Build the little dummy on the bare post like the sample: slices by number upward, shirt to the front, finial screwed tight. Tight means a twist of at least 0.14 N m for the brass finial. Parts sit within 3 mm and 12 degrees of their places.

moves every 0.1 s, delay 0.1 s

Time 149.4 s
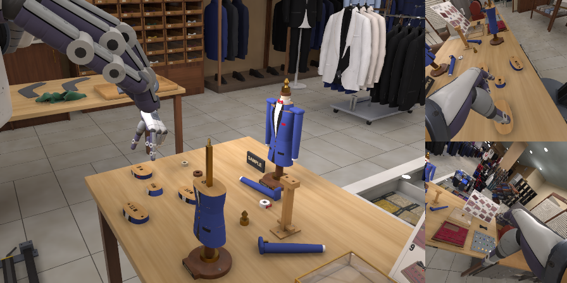C524 R473524309532594512588466533096t515488623i521606624m504606625r487607622l472604602e370530274 L441632524468591473436500577068t515510623i515397625m506457574r490460566l479461559e386535555

L498523507e519510497
L500514500
L501504500501501500500
hold
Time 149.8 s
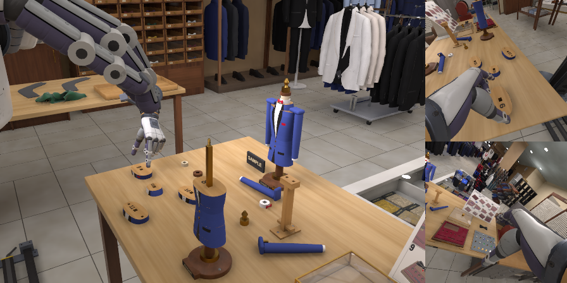C524 R474524309531594512588466533096t515488623i521606624m504606625r487607622l472604602e371530274 L440639527466591475442500581068t515510623i515397625m506457574r490460566l479461559e390537555

hold
L501513500
L501525500t500492501i500505501
L500530500
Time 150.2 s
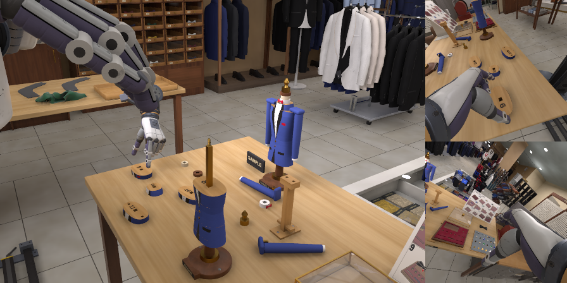C524 R473524308532594512588466533096t515488623i521606624m504606625r487607622l472604602e371530274 L440642527465591476442500582068t515509624i515397625m506457574r490460566l479461559e393540554

L500524500t500493500i500506500
L500514500t500495500i500504500
Lt499497501i500501501
Lt500490501i501509502m500500499r500500499l500500499
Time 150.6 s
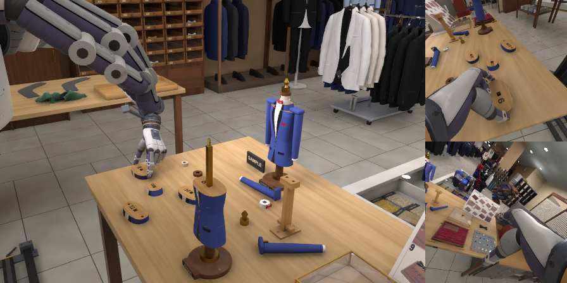C524 R473524309531594512588466533096t515488623i521606624m504606625r487607622l472604602e371530274 L440650527465591476442500582060t515504624i515401625m506457574r490460566l479461559e397544552

Lt501482502i501519503m500500497r500500497l500500497
Lt501477501i501524502
L500500500m500500497r500500497l501500497
Lt500477501m500500497r500500497
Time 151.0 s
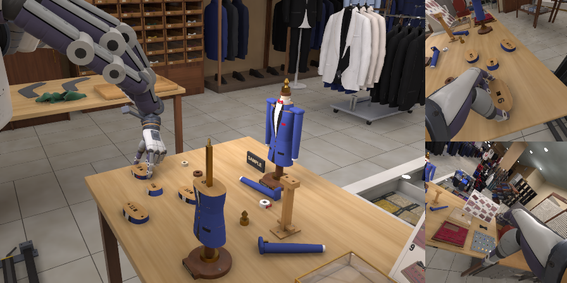C524 R473524309531594512588466533096t515488623i521606624m504606625r487607622l472604602e371530274 L440650527465591476442500582058t516503624i515403626m506457571r490460563l479460557e396543552

Lm500500497l500500498
Lm500500497r500500497l500500498
hold
Lt501476501m500500497r500499497l500499498
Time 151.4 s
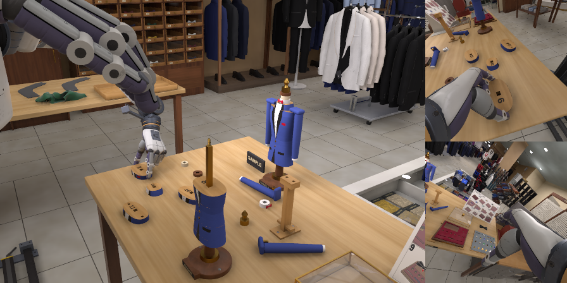C524 R473524309531594512588466533096t515488623i521606624m504606625r487607622l472604602e371530274 L440650527465591476442500582059t515503624i515403626m506456567r490460559l479460554e396543552

L501493498
L503479495m500500497l500499498
L507468487500501500500m500499498r499499499
L513463476
